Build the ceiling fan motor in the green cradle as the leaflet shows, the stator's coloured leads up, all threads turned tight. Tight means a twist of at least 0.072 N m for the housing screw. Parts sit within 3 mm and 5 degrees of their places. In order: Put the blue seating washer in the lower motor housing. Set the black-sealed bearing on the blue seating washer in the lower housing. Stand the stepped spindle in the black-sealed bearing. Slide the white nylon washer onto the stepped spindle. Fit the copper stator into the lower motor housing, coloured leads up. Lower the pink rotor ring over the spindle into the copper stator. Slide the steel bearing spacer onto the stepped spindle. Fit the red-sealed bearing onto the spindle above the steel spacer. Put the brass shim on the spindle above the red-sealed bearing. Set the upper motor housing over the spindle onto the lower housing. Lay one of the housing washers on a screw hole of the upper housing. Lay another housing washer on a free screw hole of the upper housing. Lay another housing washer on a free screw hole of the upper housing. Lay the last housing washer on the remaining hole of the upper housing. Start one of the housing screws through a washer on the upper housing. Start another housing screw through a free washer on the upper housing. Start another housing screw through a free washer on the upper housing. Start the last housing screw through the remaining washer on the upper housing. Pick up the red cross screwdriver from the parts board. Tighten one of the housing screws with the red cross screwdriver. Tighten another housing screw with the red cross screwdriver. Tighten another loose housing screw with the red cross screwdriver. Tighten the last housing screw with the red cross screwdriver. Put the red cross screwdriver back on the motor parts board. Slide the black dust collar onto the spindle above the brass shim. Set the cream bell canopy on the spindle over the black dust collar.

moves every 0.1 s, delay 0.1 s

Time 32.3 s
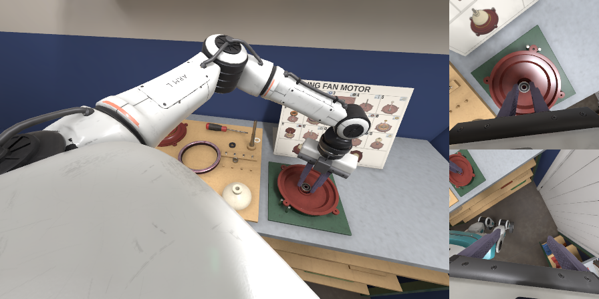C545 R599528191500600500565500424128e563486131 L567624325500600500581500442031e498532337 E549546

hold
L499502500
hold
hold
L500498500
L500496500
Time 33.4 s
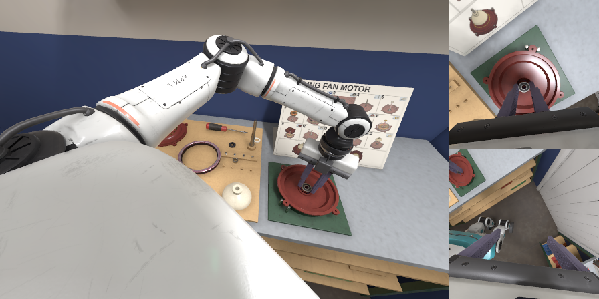C545 R599528191500600500565500424128e563486130 L568624325500600500581500442031e498532337 E549546

hold
hold
L500498500
L499496500
L499496500
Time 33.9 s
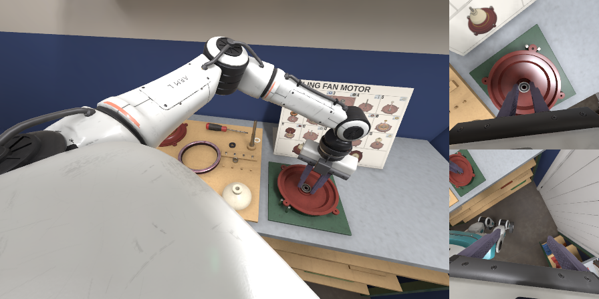C545 R599529191500600500565500424128e562486130 L567624325500600500581500442031e498532338 E549546

hold
L500502500
L501505500
L500504500
hold
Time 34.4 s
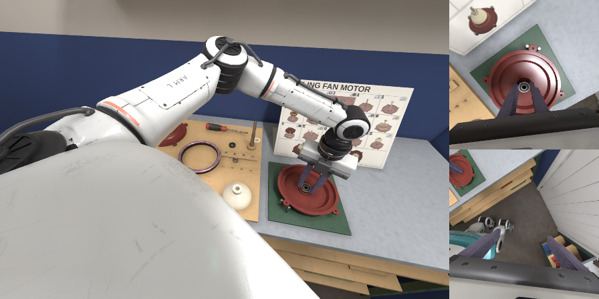C545 R599528191500600500565500424128e563486130 L567625324500600500581500442031e498532337 E549546

hold
hold
L500502500
L500504500500500500510
L500503500500500500507
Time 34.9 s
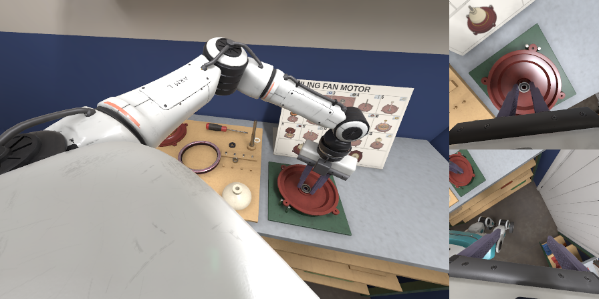C545 R599528191500600500565500424128e563486130 L567626324500600500581500442031e498533338 E549546

hold
hold
hold
hold
L500498501
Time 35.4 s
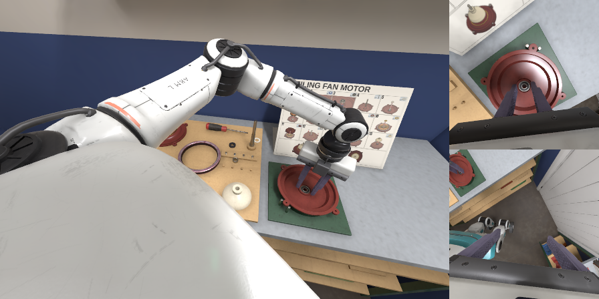C545 R599528191500600500565500424128e563486130 L567626324500600500581500442038e498533338 E549546

L497488504
L493477509e489484505
L487469518e483481508
L482466525500500500497e477481510
L479466530
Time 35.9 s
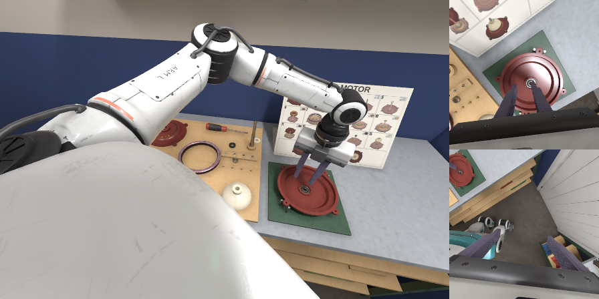C545 R599529191500600500565500424128e563486130 L562613332501600500581499442038e490525341 E549546

L477468531500500501500
L476471533
L475474534
L475477535
L474479537e476492504
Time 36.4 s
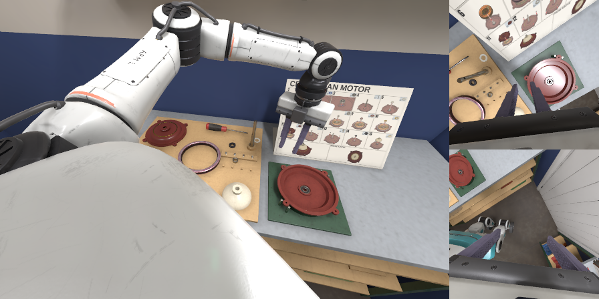C545 R599529191500600500565500424128e563486130 L549597351500600500581500441035e474520346 E549546

L473480538
L473482538500500501497
L473485538
L473490538
L477496532e487500501
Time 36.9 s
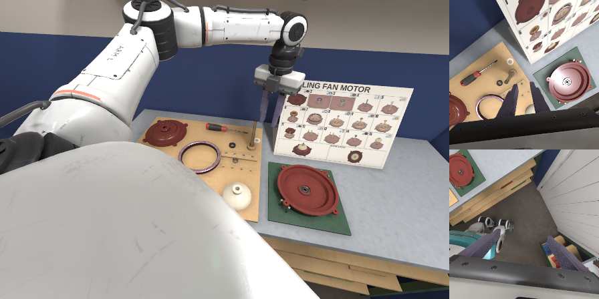C545 R599529191500600500565500424128e563486130 L533588372500600499581499441032e462520348 E549546

L483501523e490500500
L491502513
hold
hold
hold
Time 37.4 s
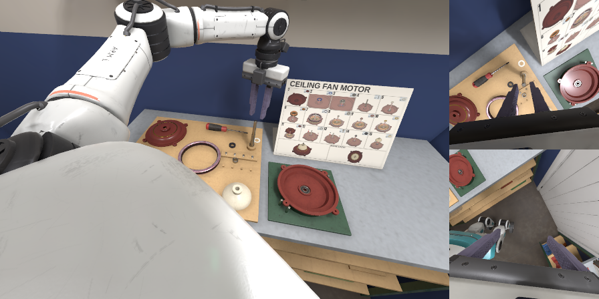C545 R599529191500600500565500424128e563486130 L529589378500600500581500441032e460520348 E549546

hold
hold
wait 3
L499509499
L498520499
L498531500
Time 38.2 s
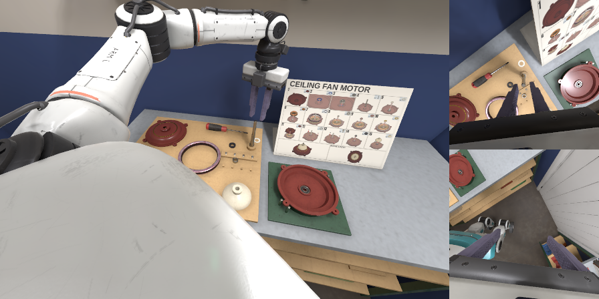C545 R599529191500600500565500424128e563486130 L528593378500600500581500441032e460522348 E549546

L499538500
L500541500e502513502
L500540500e502512501
L500535500
L500529500
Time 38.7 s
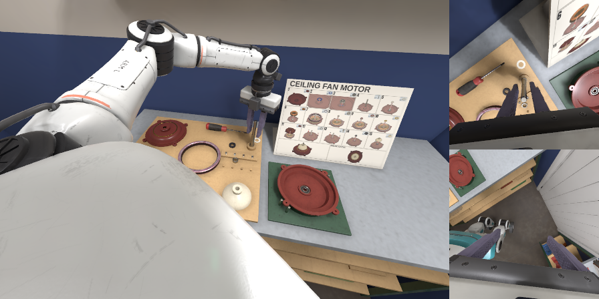C545 R599528191500600500565500424128e563486130 L528614378499600500581500441032e461529349 E549546

L501519500
L500511500
L500505500
hold
hold
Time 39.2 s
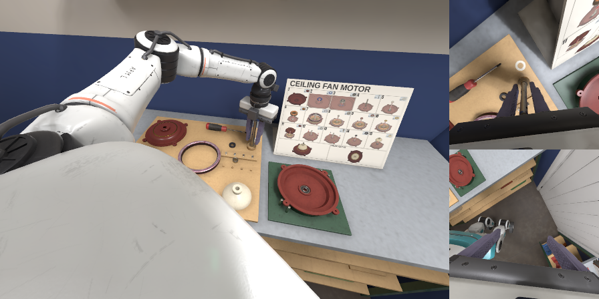C545 R599528191500600500565500424128e563486130 L528620378500600500581500441032e462532350 E549546

L500500500500500500468
hold
hold
hold
hold
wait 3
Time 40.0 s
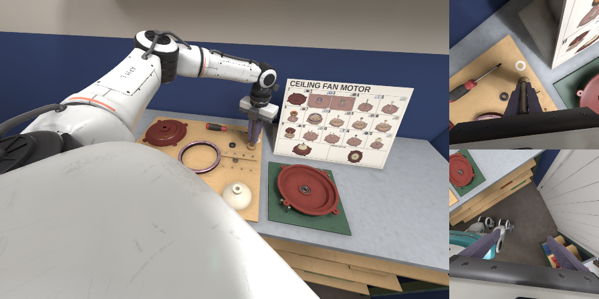C545 R599528191500600500565500424128e563486131 L528620378500600500581500441014e462532350 E549546

L501491499
L503481495
L513479482
L523484469e511487497
L529488462
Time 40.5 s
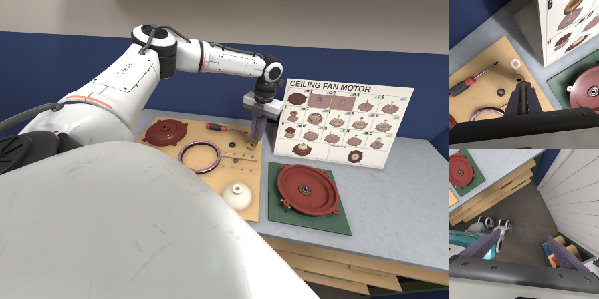C545 R599528191500600500565500424128e563486130 L534613370500600500581500441014e464528349 E549546

L531490458
L533493456
L533496456e527495493
L532499456e530495491
L532500456e531496489
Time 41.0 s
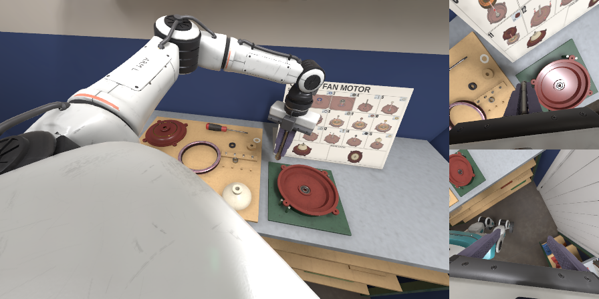C545 R599529191500600500565500424128e563486130 L551610346499600500581501441014e479525345 E549546

L533501456e533499487
L532503457500500499500e532501486
L526506465e527503487
L520507474e520503489
L510504486
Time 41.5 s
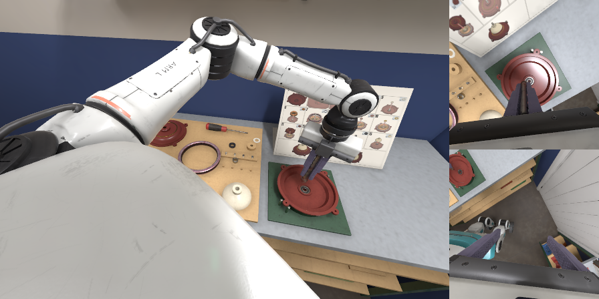C545 R599529191500600500565500424128e563486130 L567612326500600500581500442014e496526338 E549546

L503501496
hold
hold
hold
hold
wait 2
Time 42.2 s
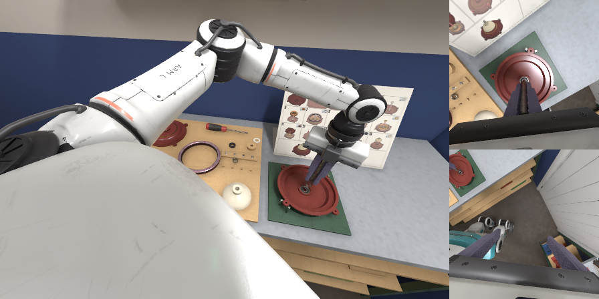C545 R599529191500600500565500424128e563486130 L568613325500600500581500441014e496526338 E549546

hold
L500505500
L500510499
L500512499
L500510500
L500507500
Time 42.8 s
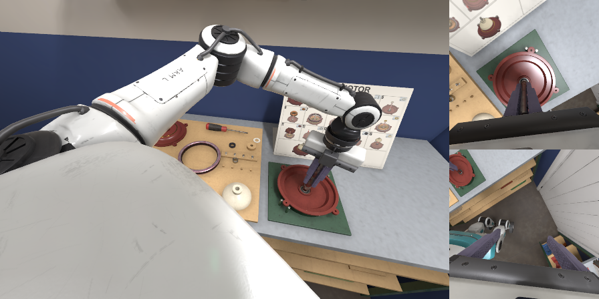C545 R599529191500600500565500424128e563486130 L568618325500600500581500442014e497528338 E549546

L500505500
hold
hold
hold
L500502500
L500506500500500500516
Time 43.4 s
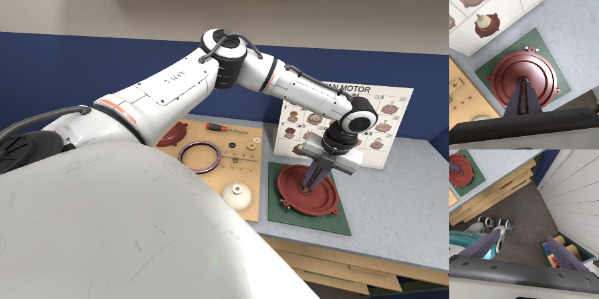C545 R599529191500600500565500424128e563486130 L568619324500600500581500441014e497530338 E549546

hold
hold
hold
L500498500
L500485500
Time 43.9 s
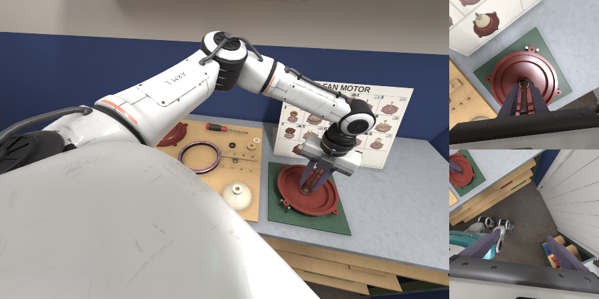C545 R599529191500600500565500424128e563486130 L568621325500600500581500442030e497530338 E549546

L500469500
L500456500e494476499
L499450501e494474498
L497449506500502500500e491476499
L493454514500504500503e488480501
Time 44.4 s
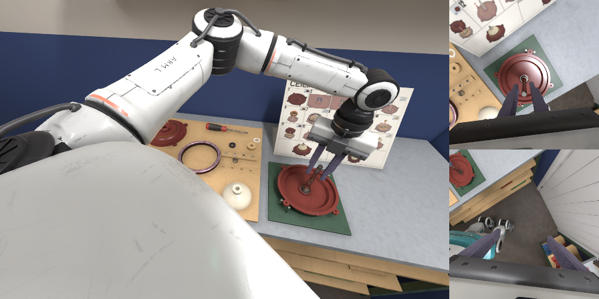C545 R599529191500600500565500424128e563486130 L567599325501600500581500441030e493518338 E549546

L486472528500507501500e483491506
L480492540500509501506e479501511
L478507546500512501500e477508513
L477515547500515500500e478512513
L478520546500515500500e480514511
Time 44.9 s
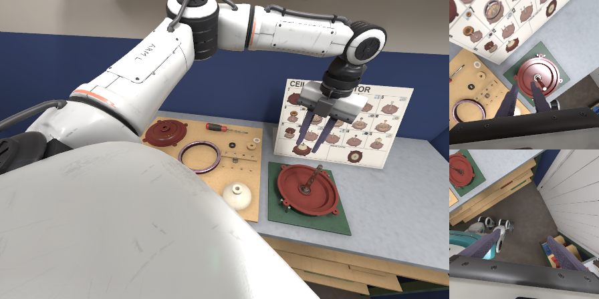C545 R599529191500600500565500424128e563486130 L558592344500600500569500427036e482519343 E549546

L478521545500513500505e483514509
L478524544500513500500
L479526543501513500500
L480529542501513500500
L480531541501513500500
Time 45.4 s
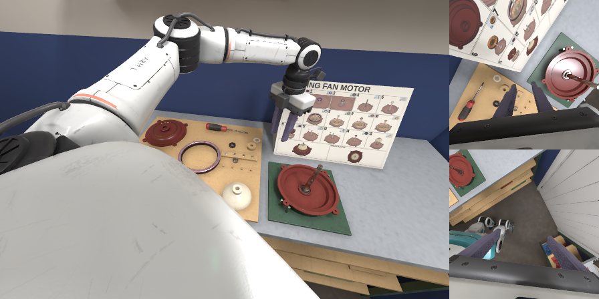C545 R599529191500600500565500424128e563486130 L546605369500600499548499412041e474528347 E549546

L481534539501513500500
L483534536501512500500e504518501
L486529530501511500500e507515500
L490523522501508500500
L494513512501504500500
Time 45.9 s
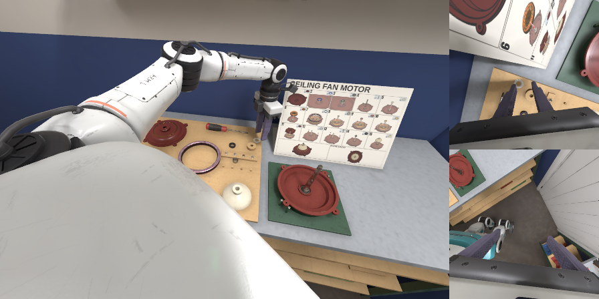C545 R599529191500600500565500424128e563486130 L536622388500600499527499404041e476539347 E549546

hold
hold
hold
hold
hold
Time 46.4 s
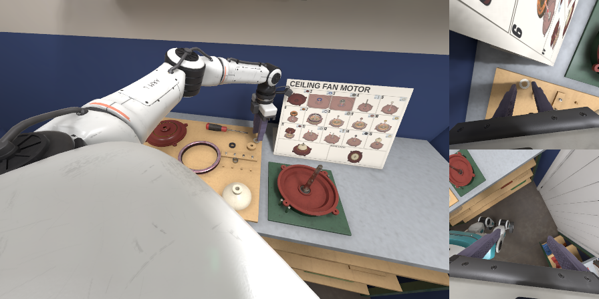C545 R599529191500600500565500424128e563486130 L535624390500600500525500403041e476539347 E549546

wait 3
L501509499
L501516499
L501516499
L500510500
L500505500
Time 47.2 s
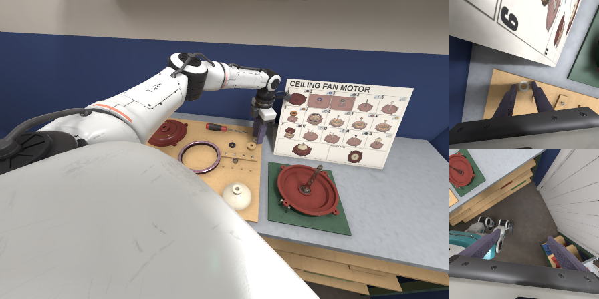C545 R599529191500600500565500424128e563486130 L535630389500600500525500403041e477542347 E549546

hold
hold
L500502500500500500494
hold
hold
L500502501500500500494
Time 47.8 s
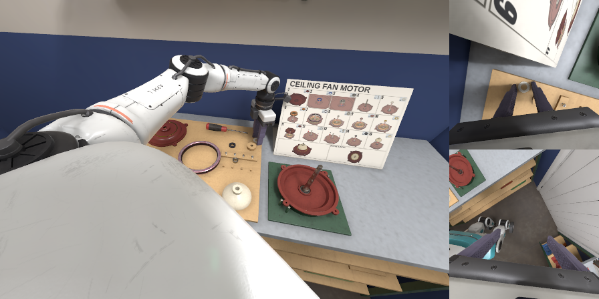C545 R599529191500600500565500424128e563486130 L536630389500600500525500403035e477542347 E549546

hold
L500502500500500500494
hold
hold
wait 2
L500493499
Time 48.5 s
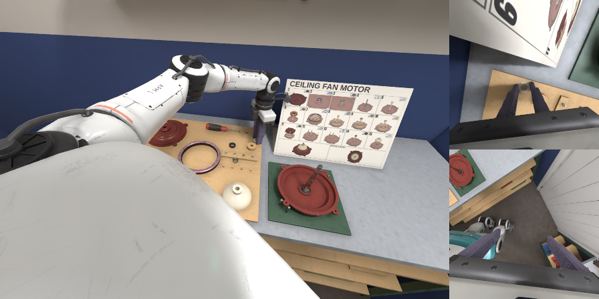C545 R599529191500600500565500424128e563486131 L536630390500600500525500403031e477543347 E549546

L502483495
L508474486
L512470475e495479501
L514468470
L515468468
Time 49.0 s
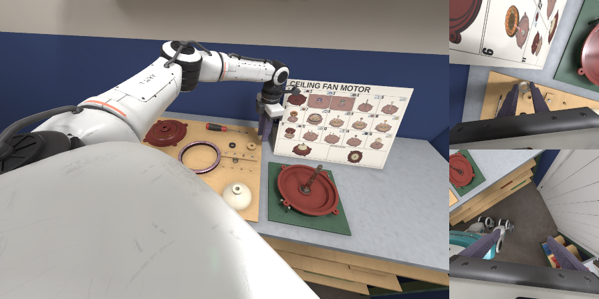C545 R599529191500600500565500424128e563486130 L540617380500600501525500403031e474534348 E549546

L517470465
L518473463
L519475462e508483495
L519477460
L520479459
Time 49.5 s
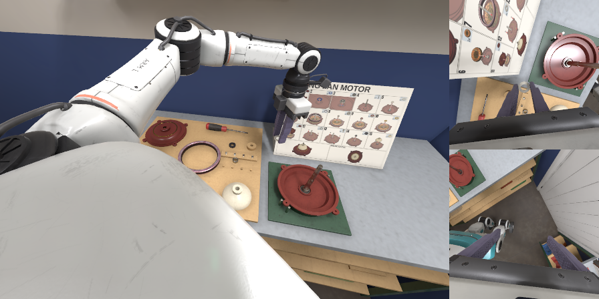C545 R599528191500600500565500424128e563486131 L551601359500600500525500403031e477524346 E549546

L520482459
L520483459
L520484458e520488490
L521487458e522488488
L521491459e522491487
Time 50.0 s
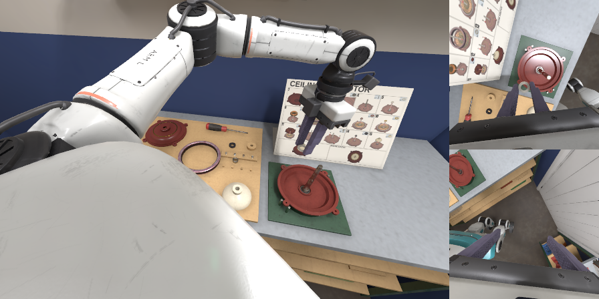C545 R599529191500600500565500424128e563486130 L562592336500600500525500403031e487519341 E549546

L517497465
L513501475
L507502487
hold
hold
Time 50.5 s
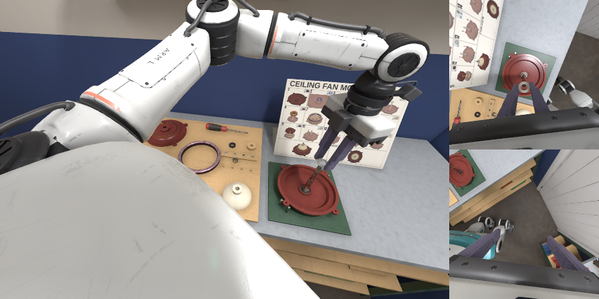C545 R599529191500600500565500424128e563486130 L568592324500600500525500403031e494518337 E549546

hold
hold
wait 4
L500506499
L500512499
L500516500
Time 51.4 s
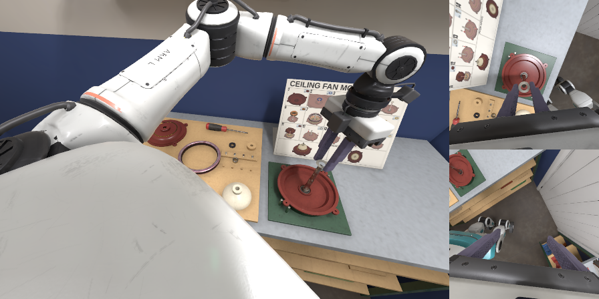C545 R599529191500600500565500424128e563486130 L568594324500600500525500403031e494519337 E549546

L500519500
L500526500
L500533500
L500535499e503514501
L501535500e503513500
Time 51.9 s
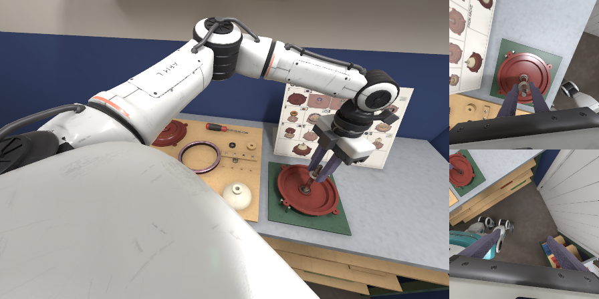C545 R599529191500600500565500424128e563486130 L568610324500600500525500403031e496526338 E549546

L501534500e505514499
L500531500e505515499
L500522500
L500514500
L500507500
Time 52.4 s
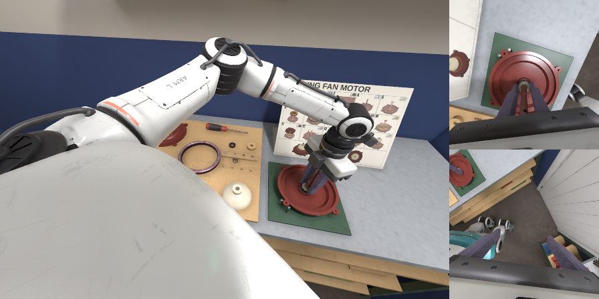C545 R599529191500600500565500424128e563486130 L568624324500600500525500403031e498533338 E549546

hold
hold
L500500500500500500510
L500500500500500500507
hold
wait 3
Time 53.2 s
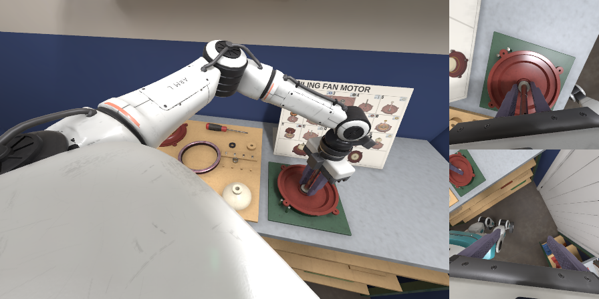C545 R599529191500600500565500424128e563486130 L568625324500600500525500403038e498534338 E549546

L500497500
L500484500
L500470500
L500458500
L500451500e495474499
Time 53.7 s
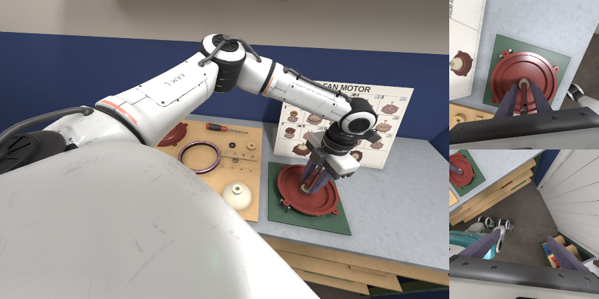C545 R599529191500600500565500424128e563486130 L568615324500600500525500403038e496528338 E549546

L499448500
L495450501
L478462503500499501500
L460475507500498501500
L450486508500498500500e453490516
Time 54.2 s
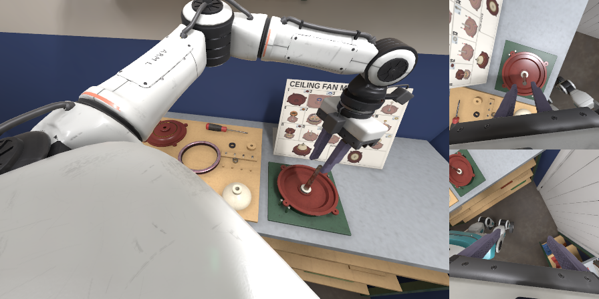C545 R599529191500600500565500424128e562486130 L561591325500600500526500403038e485517341 E549546

L448494508500498500497e450493514
L447500508499497501500e450500512
L447504508499496501500e449505509
L447506508500497501500
L446508508500497501500
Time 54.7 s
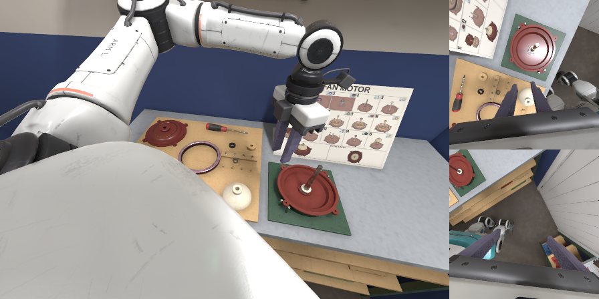C545 R599529191500600500565500424128e563486130 L532588330501600500531500405035e456517347 E549546

L446508508499497501500
L447509508499497501500
L447509508500497501500
L447509508500497501497
L447508508500497501500
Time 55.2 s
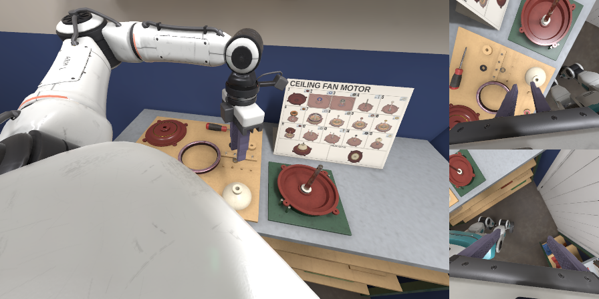C545 R599528191500600500565500424128e563486130 L503593334501600500536500407035e424528343 E549546

L447508508500498502500
L447509509500498502500
L447509509500497501500
L447510508500497501500e460534459
L447511508500497501500e466529456
